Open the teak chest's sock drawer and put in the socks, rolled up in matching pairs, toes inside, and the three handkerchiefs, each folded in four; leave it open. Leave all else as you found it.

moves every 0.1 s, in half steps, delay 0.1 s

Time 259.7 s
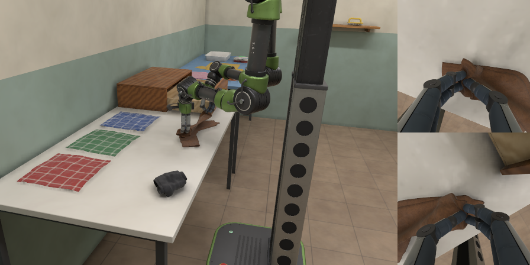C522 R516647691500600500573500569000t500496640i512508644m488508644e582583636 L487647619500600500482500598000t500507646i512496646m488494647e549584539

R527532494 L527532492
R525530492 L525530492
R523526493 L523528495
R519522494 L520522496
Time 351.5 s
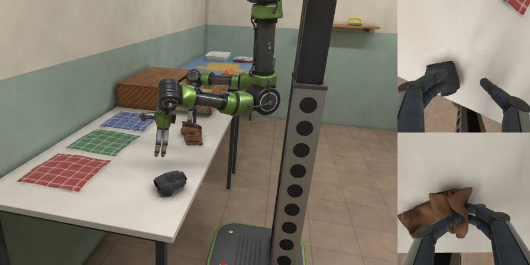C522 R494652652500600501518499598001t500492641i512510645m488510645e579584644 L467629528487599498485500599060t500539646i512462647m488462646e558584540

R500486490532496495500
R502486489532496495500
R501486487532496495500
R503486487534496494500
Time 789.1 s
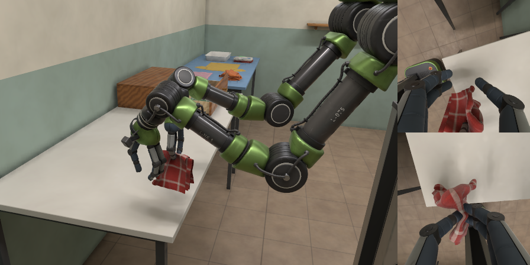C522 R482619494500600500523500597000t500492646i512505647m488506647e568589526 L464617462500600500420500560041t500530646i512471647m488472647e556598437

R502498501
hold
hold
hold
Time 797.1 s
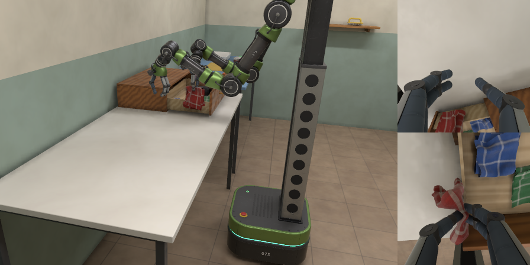C522 R497623728500600500524500597000t500492646i512505647m488506647e580604749 L451617675500600500419500559041t500530646i512471647m488472647e543598651

R516526562
R516528560
R516530558
R516534558
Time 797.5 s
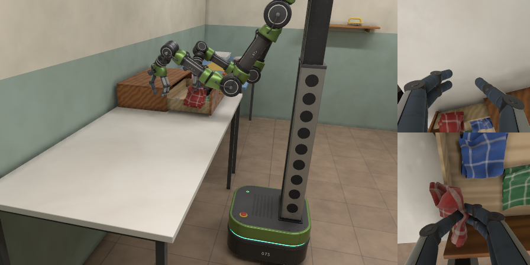C522 R499627739500600500524500597000t500492646i512505647m488506647e583605752 L451617675500600500419500559041t500530646i512471647m488472647e543598651

R515534556
R517536556
R517538554
R517540554500500500500
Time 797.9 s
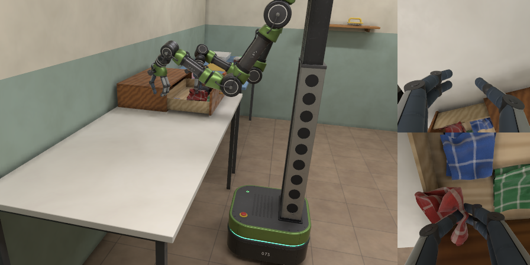C522 R502633748500600500524500597000t500492646i512505647m488506647e587606754 L451617675500600500419500559041t500530646i512471647m488472647e543598651

R516540552
R515538548
R512536542
R510530535
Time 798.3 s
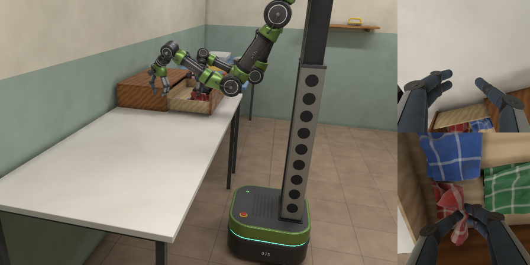C522 R504640757500600500523500597000t500492646i512505647m488506647e590607756 L451617675500600500419500559041t500530646i512471647m488472647e543598651

R508522527
hold
R504504507
hold
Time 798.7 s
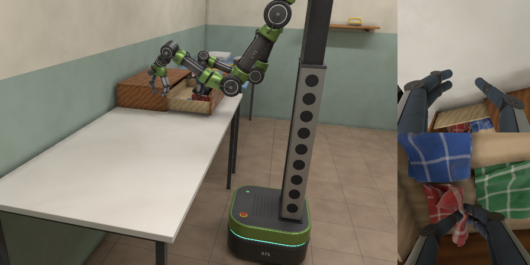C522 R505645762500600500524500597000t500492646i512505647m488506647e591607757 L451617675500600500419500559041t500530646i512471647m488472647e543598651

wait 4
R501500498
hold
hold
hold
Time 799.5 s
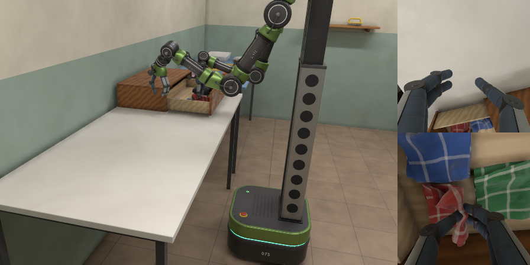C522 R505645762500600500524500597000t500492646i512505647m488506647e591607757 L451617675500600500419500559041t500530646i512471647m488472647e543598651

R502502501
R503506503502500500500
R504512507506500499500
R506516509508500498500
R507520511508500498500
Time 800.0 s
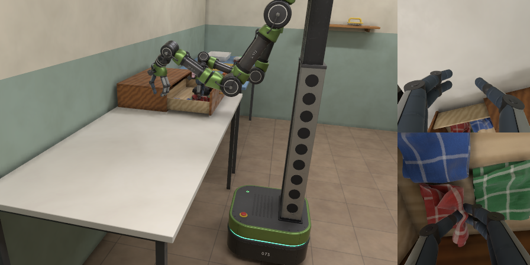C522 R505646763500600502523498597000t500492646i512505647m488506647e591607757 L451617675500600500419500559041t500530646i512471647m488472647e543598651

R507522511508500498500
R506518509506500499500
R506514507
R505508505504500499500
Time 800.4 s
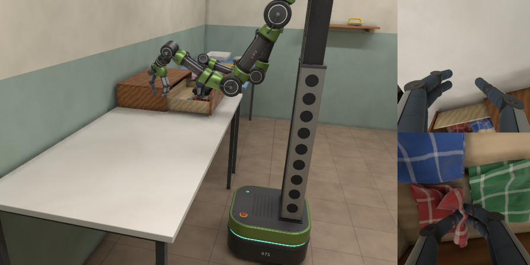C522 R506650765501600506523494597000t500492646i512505647m488506647e592607756 L451617675500600500419500559041t500530646i512471647m488472647e543598651

hold
hold
hold
R502500501502500500500i500491496m500490496
R503500503506500499500t500509496i500494497m500493497
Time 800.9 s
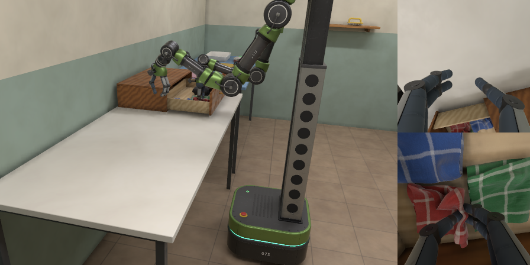C522 R507651765502600507523493597000t500492646i512505647m488506647e592607756 L451617675500600500419500559041t500530646i512471647m488472647e543598651

R501500506508500498500t500500499i500502499m500501499
R502500508510500498500t500498500i500504500m500503500
R504500507510500498500t500490500i500511500m500510500
R504500507510500498500t500494500i500506500m500505500
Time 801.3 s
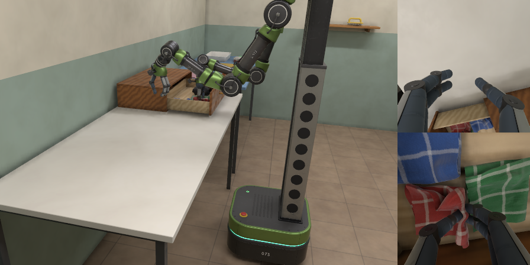C522 R507651766503599511523489597000t500492645i512507646m488507647e592607756 L451617675500600500419500559041t500530646i512471647m488472647e543598651

R504500507510500498500t500490500i500510500m500510500
R504500507510500498500t500497500i500503500m500503500
R504502507508500498500t500493500i500507500m500507500
R504502507508500498500m500505500
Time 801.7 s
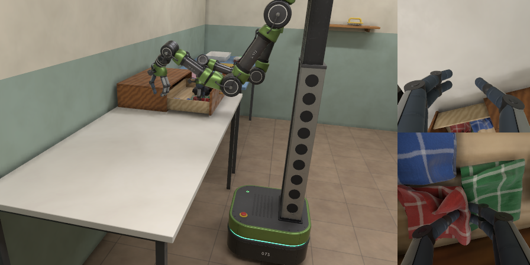C522 R507651768504599516523483596017t500483646i512516647m488516647e592607756 L451617675500600500419500559041t500530646i512471647m488472647e543598651

hold
hold
R502498500502500501500
R502498500
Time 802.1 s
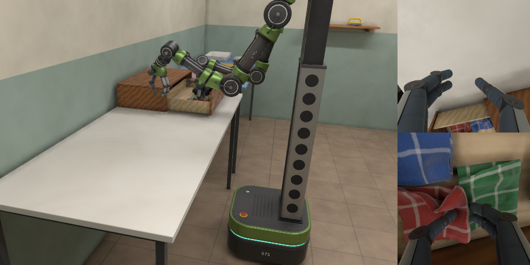C522 R507651769505598519523480595025t500478646i512521646m488521647e592607755 L451617675500600500419500559041t500530646i512471647m488472647e543598651

hold
R502498500500500500500
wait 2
R502500500
hold
R502502501
hold
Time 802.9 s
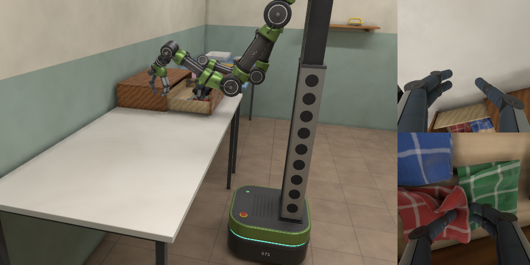C522 R507651769505598520523479595026t500478646i512521647m488521647e592607755 L451617675500600500419500559041t500530646i512471647m488472647e543598651

R502502501
R502502500
R501502498
R501502496
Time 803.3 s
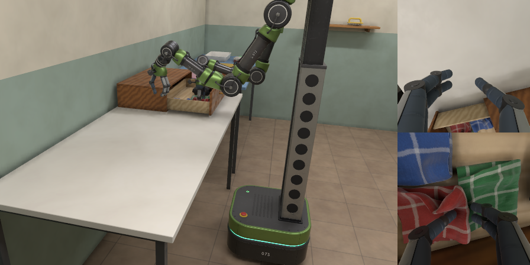C522 R507652769505598520523479595026t500478646i512521647m488521647e592607755 L451617675500600500419500559041t500530646i512471647m488472647e543598651

R500502490
R499502486
R497502480
R497502478
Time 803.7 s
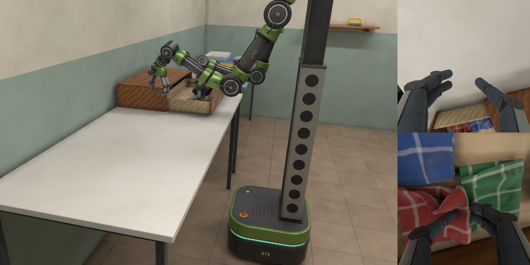C522 R507652768505598520523479595026t500478646i512521647m488521647e592607755 L451617675500600500419500559041t500530646i512471647m488472647e543598651

R496504476
R497504478
R497504480
R498502484t500497501
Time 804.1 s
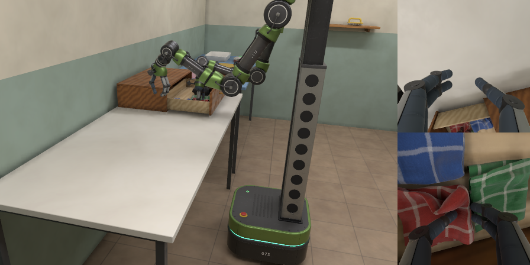C522 R506653764505598520523479595024t500480645i512521647m488521647e592607754 L451617675500600500419500559041t500530646i512471647m488472647e543598651

R497502488
Rt500496501
Rt500495501
R502502500
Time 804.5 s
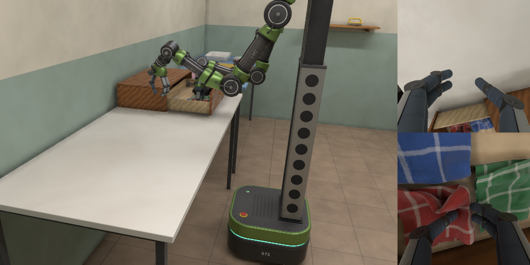C522 R506653762505598520523479595023t500480645i512521647m488521647e591607754 L451617675500600500419500559041t500530646i512471647m488472647e543598651

Rt500494501
Rt500494502
hold
R504496501
R506490501498500500500
R506478501494500501500t500495501
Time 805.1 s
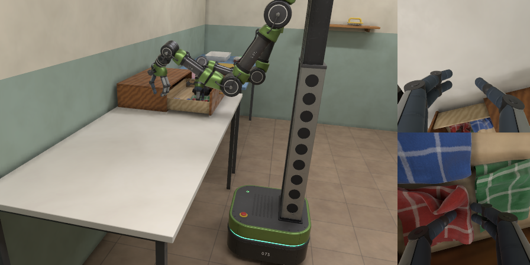C522 R506653762505598520523480595027t500477646i512521647m488521647e591607754 L451617675500600500419500559041t500530646i512471647m488472647e543598651

R506468501492500502500
R505456503490500502500t500502500
R503452503488500503500t500504499
R500452508486500503500
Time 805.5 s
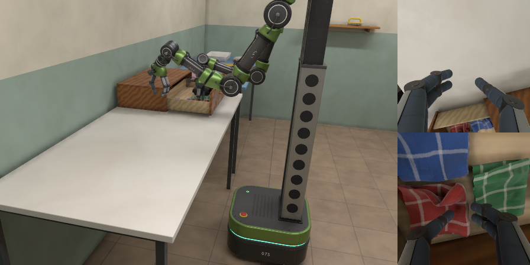C522 R506647762504599515523484596029t500475646i512521647m488521647e592607754 L451617675500600500419500559041t500530646i512471647m488472647e543598651

R498458511486500503500
R496466511490500502500
R496474509492500502500
R497484505
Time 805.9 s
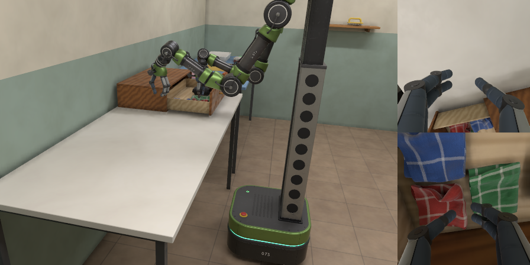C522 R506641763502600508523491597026t500477646i512521647m488521647e590607756 L451617675500600500419500559041t500530646i512471647m488472647e543598651

hold
hold
hold
R501500496502500500500
R500502492
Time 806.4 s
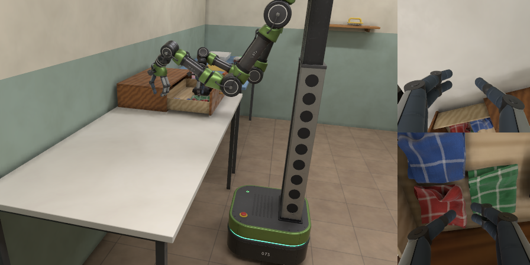C522 R505639764502600507523493597026t500477646i512521647m488521647e589607757 L451617675500600500419500559041t500530646i512471647m488472647e543598651

R498506484506500499500
R497508478508500498500
R496512474510500498500
R496516472510500498500
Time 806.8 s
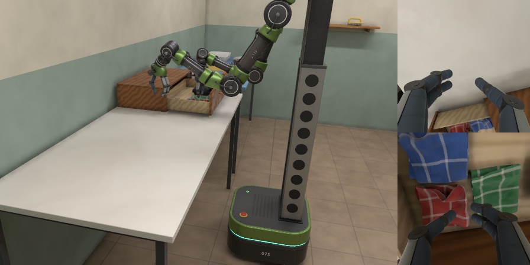C522 R505641761503599510523489597026t500477646i512521647m488521647e589607756 L451617675500600500419500559041t500530646i512471647m488472647e543598651

R495518479510500498500
R492520485510500498500
R486520495
R482520500
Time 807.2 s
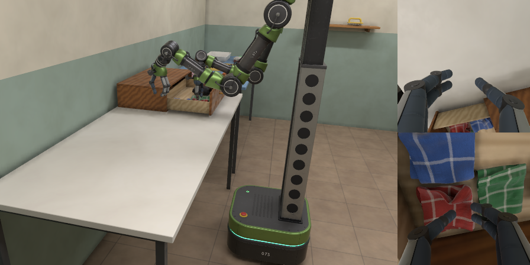C522 R503644758504599516523484596026t500477646i512521647m488521647e588607754 L451617675500600500419500559041t500530646i512471647m488472647e543598651

R477520505
R475520506499500502500
R475520508495500503500
R477522507491500504500
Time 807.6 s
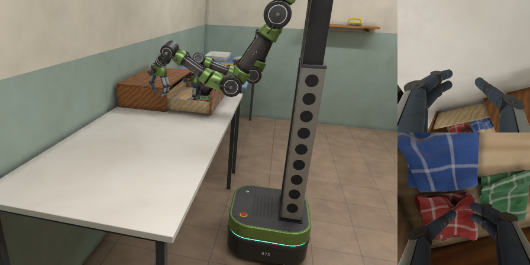C522 R499647759504599516523483596026t500477646i512521647m488521647e585606754 L451617675500600500419500559041t500530646i512471647m488472647e543598651

R481520506488500503500
R483520506486500503500
R487516505486500503500
R493512504488500503500
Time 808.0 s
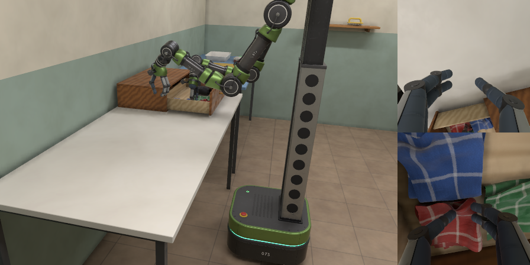C522 R496651760503600510523490597026t500478646i512521647m488521647e583605756 L451617675500600500419500559041t500530646i512471647m488472647e543598651

R497508503490500502500
R499506502493500504500
hold
hold
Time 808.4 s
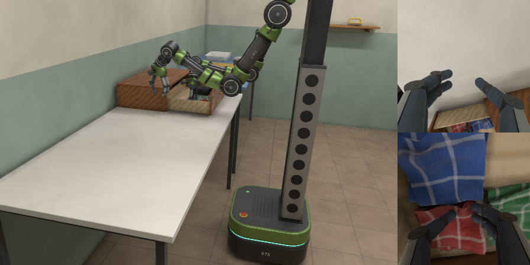C522 R494653760501600504523496597026t500478645i512521646m488521647e582605757 L451617675500600500419500559041t500530646i512471647m488472647e543598651

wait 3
Ri500500501
R502502500
hold
Rt500501500
R502502500
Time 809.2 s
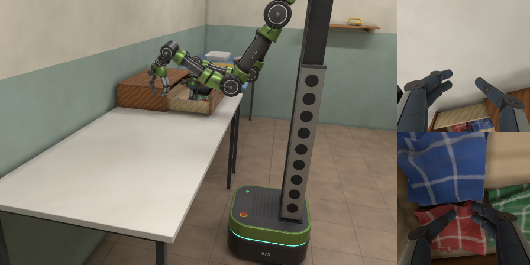C522 R494653760501600504523496597026t500478645i512522647m488521647e582605757 L451617675500600500419500559041t500530646i512471647m488472647e543598651

hold
Ri500499499
hold
R502502500
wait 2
R502494500
R502484500501500498500t500499500i500499500
R504470499503500497500
R506458499506500499500
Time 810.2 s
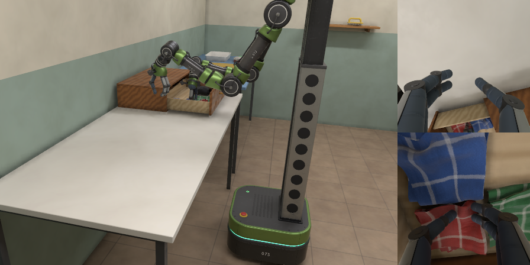C522 R495653760501600504523496597026t500478645i512521646m488521647e582605757 L451617675500600500419500559041t500530646i512471647m488472647e543598651

R518452498506500499500
R533456499506500499500
R549466497
R559478497504500499500
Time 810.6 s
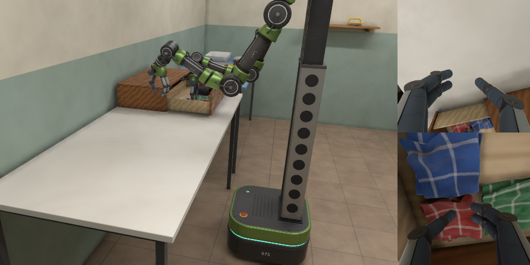C522 R497646760502600507523493597026t500477645i512521646m488521647e583605756 L451617675500600500419500559041t500530646i512471647m488472647e543598651

R563488496
R562498494
R552512494498500499500
R540526495494500499500
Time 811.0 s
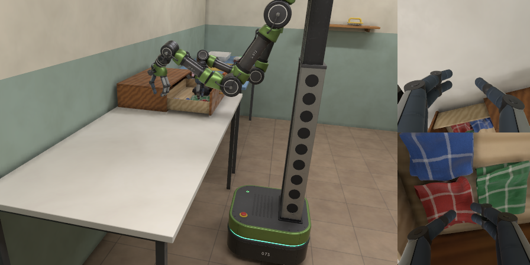C522 R506643759502600509523491597026t500477645i512521646m488521647e591607755 L451617675500600500419500559041t500530646i512471647m488472647e543598651

R524538496492500502500
R514544499492500502500
R504540499
R502532500496500501500
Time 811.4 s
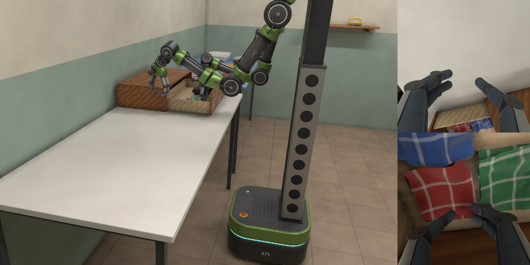C522 R511648758502600505523495597026t500477645i512521646m488521647e597608754 L451617675500600500419500559041t500530646i512471647m488472647e543598651

R502518500
hold
hold
R502500500
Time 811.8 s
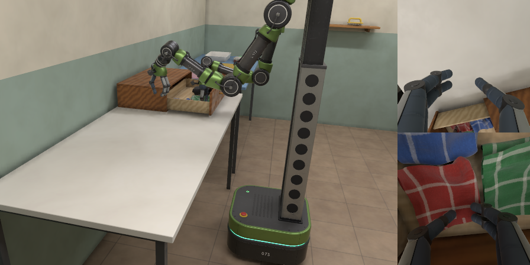C522 R511652758501600503523497597026t500477645i512520646m488521647e598609754 L451617675500600500419500559041t500530646i512471647m488472647e543598651

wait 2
R502500500
R502502500
hold
Rm500501500
Ri500501500
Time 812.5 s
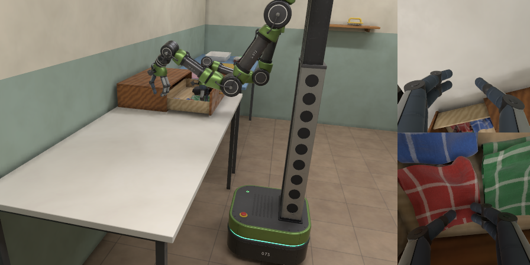C522 R511653758501600503523497597026t500477645i512520646m488521647e598609754 L451617675500600500419500559041t500530646i512471647m488472647e543598651

R502502501
hold
hold
Rm500502500
R500502500
hold
hold
R502500500i500501501m500502501
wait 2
R500490500502500500500i500502500m500502501
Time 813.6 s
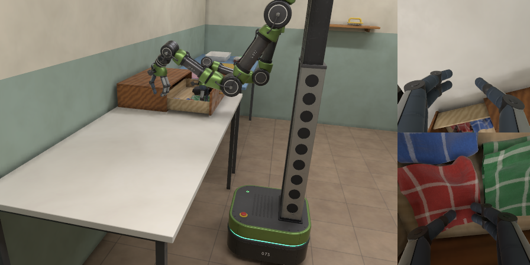C522 R511653758501600503523496597026t500478645i512521647m488521646e598609754 L451617675500600500419500559041t500530646i512471647m488472647e543598651

R500480500t500499500i500503500m500503501
R496462499504500501500
R495450497506500501500t500498500m500502500
R490436494508500500500m500500499
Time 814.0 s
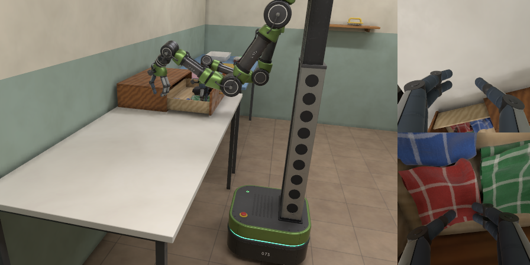C522 R511650758502600505523495597030t500477645i512523647m488524647e597608754 L451617675500600500419500559041t500530646i512471647m488472647e543598651

R488430493508500498500t500498500i500501500m500501500
R485426487508500498500
R481428482t500498500i500501500
R478432474506500499500i500501500m500501500
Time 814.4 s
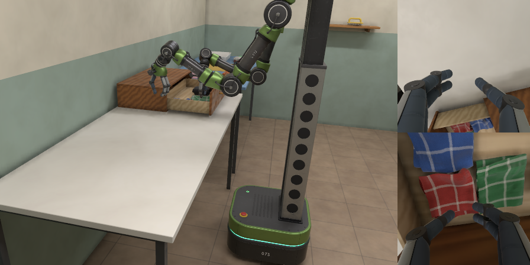C522 R509638757502600510523490597032t500475645i512524647m488524647e593608754 L451617675500600500419500559041t500530646i512471647m488472647e543598651

R476434469i500501500m500501500
R476440467504500499500i500501500
R478448468504500499500t500499500i500501500m500501500
R481458474
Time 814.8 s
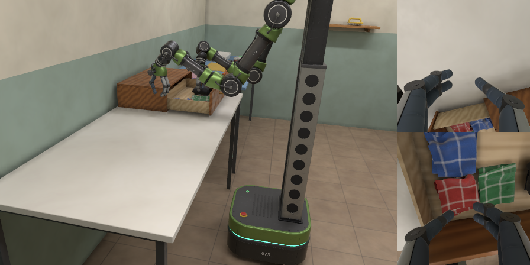C522 R504628752503599512523488596034t500474645i512525647m488525647e586606754 L451617675500600500419500559041t500530646i512471647m488472647e543598651

R487470478
R492482485
hold
hold
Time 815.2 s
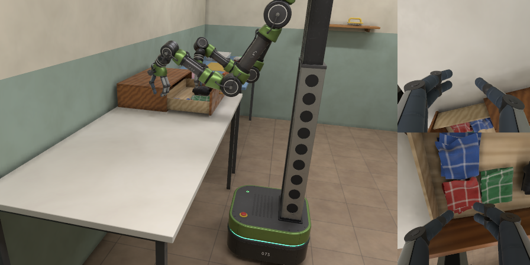C522 R502623749503599513523486596036t500473646i512526647m488526647e581604753 L451617675500600500419500559041t500530646i512471647m488472647e543598651

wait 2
R503492503500506502500i500501500m500501500
R503482505499512504500t500498500i500502500m500502500
R504470509497520507500
R508462515496526509500t500497500i500503500m500503500
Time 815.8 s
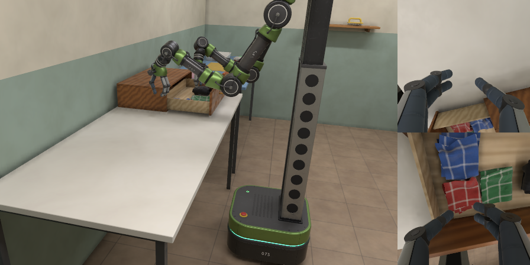C522 R502622749502599513526487596037t500473646i512526647m488526647e581604753 L451617675500600500419500559041t500530646i512471647m488472647e543598651

R509456521497532513500
R513452528497538515500t500497500i500504500m500504500
R516452533495540515500
R517454537495542515500t500497500i500503500m500503500
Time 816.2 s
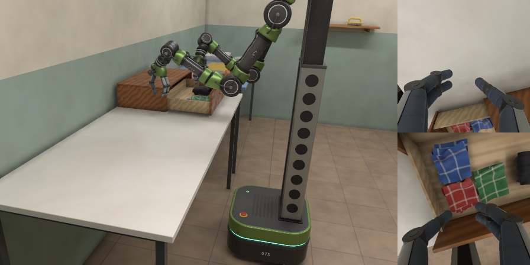C522 R503615752498599511543491590043t500470646i512529647m488529647e583605754 L451617675500600500419500559041t500530646i512471647m488472647e543598651

R518460541495542515500t500497500i500503500
R518464543495542515500t500496500i500503500m500503500
R522470548495542514500i500503500m500503500
R523472554494542510500t500497500i500503500m500504500
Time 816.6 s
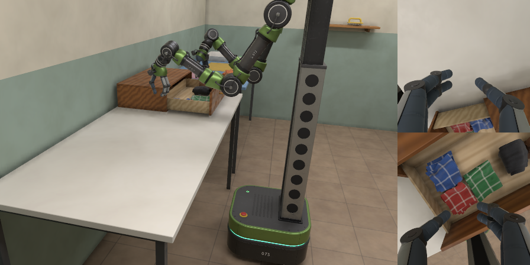C522 R505608758492599509564498577049t500466646i512533647m488532647e588606755 L451617675500600500419500559041t500530646i512471647m488472647e543598651

R527476563494542508500t500497500i500504500m500504500
R529478571496542507500t500497500m500504500
R533478581496542507500t500496500i500504500m500504500
R537480588496544507500i500504500
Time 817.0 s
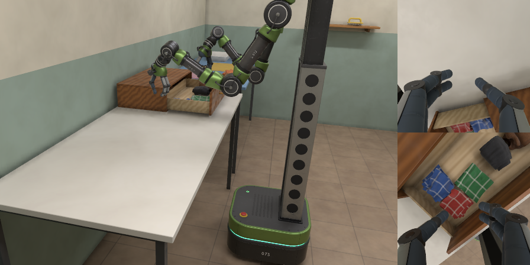C522 R509604768488599508580505559056t500463646i512536647m488536647e591607757 L451617675500600500419500559041t500530646i512471647m488472647e543598651

R540482593494544508500t500496500i500504500m500504500
R543484597494544508500t500496500i500504500
R544484599494542508500t500496500i500504500m500504500
R544484601496542507500t500496500i500504500m500504500
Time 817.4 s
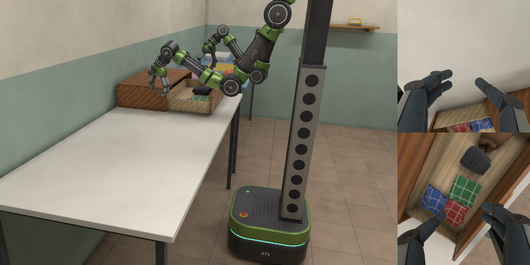C522 R515601783486599507592511537064t500459646i512540647m488540647e595608759 L451617675500600500419500559041t500530646i512471647m488472647e543598651

R544486601496542507500t500497500i500504500m500504500
R546488600496542507500t500496500i500504500m500504500
R546488600494540508500m500504500
R547488598494536508500t500496500i500504500m500504500
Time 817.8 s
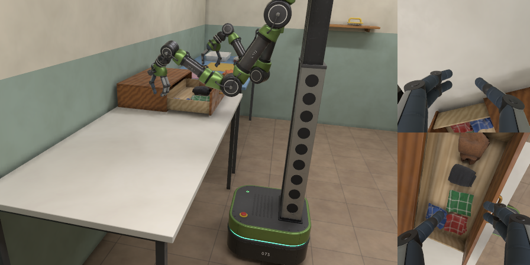C522 R522599800483598507598516513073t500455646i512544647m488544647e597608762 L451617675500600500419500559041t500530646i512471647m488472647e543598651

R547488598496534507500t500497500m500504500
R547490598496532509500t500496500i500504500m500504500
R549490597496530509500i500504500
R549492597494528510500t500496500i500504500m500504500
